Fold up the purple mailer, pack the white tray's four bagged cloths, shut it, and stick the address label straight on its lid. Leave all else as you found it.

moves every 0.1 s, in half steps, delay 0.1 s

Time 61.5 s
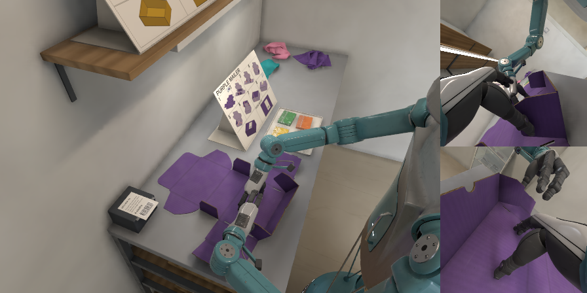C543 R526717414497600499435497424096t514492624i521605625m504602626e610666451 L524699391528574561469567433096t515513623i521395624m504394626e550680298

Rt503499500 L534508534500518500500
Rm499507501 L540512527500518500500
Rt503498499m499508500 L542516521500514500500
Rm499509500 L540518511498512499500
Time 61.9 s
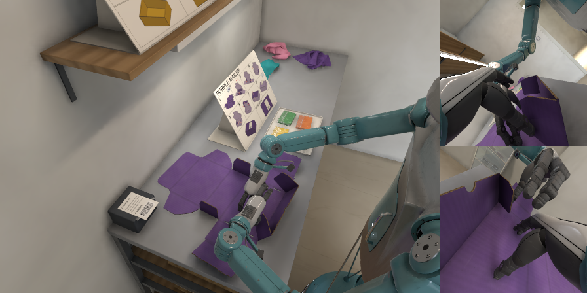C543 R526717414497600499435497424096t515492624i521605625m504602626e610666451 L532700397535574558461567437096t515513623i521395624m504394626e550681303

Rt503497499m499510500 L536520503498510499500t501499501
Rm499511500 L527516498500506500500
L515512497t501498501
Rt504497499m499512500 L506508499
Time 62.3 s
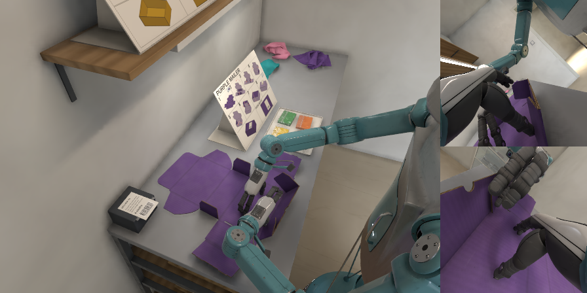C543 R526717414497600499435497424096t515491624i521605625m504603626e610666451 L540703397538574555457567439096t514512623i521395624m504394626e552682304

Rm499512499 L499504502
L478494503500496497500t502499500
Rt504497499 L453482501501492498500t503500500
Rt505498499m499503500 L438478492500488500500
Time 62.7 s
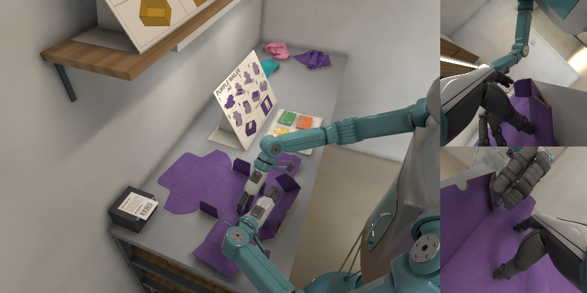C543 R526718414498600499435498424096t515490623i521605625m504612625e609666450 L537703397537574556459567438096t515510623i521395624m504394626e552682304

Rt507500500m499500500 L438480479500484500500
Rt506502500m500498500 L451480469500482500500t500501500e493490464
Rt505502501m500496501 L468478460500482500500t499501500
Rt505502500m500494501 L489458453500480500500
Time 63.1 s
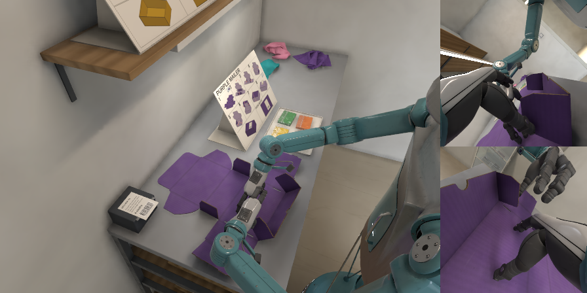C543 R526718413498600500435499424096t515490622i521605625m504615623e609666450 L525697391529574560467567433096t516512623i521395624m504394626e549680297

Rt507502500m500492502 L507434449501480498500
Rt504502500i499502499m500491502 L516432457501484498500
Rt505503500m500489503 L518446471500490500500
Rt503503500m500488503 L511468486
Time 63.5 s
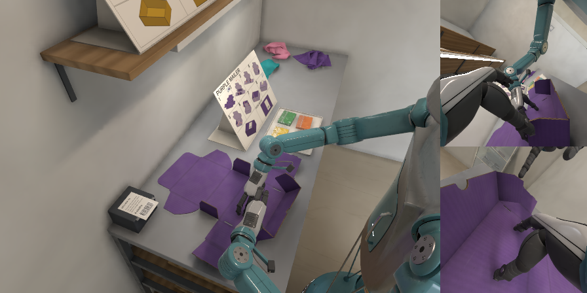C543 R526718413498600500435499424096t514490622i521605624m503615623e609666450 L527685382522574563475567430096t515512623i521395624m504394626e553679285

Rt505503501m501486504
Rt503503501i500503499m501484504 L498500503500500497500
Rt506504502m501483504 L498502503
Rm501482504
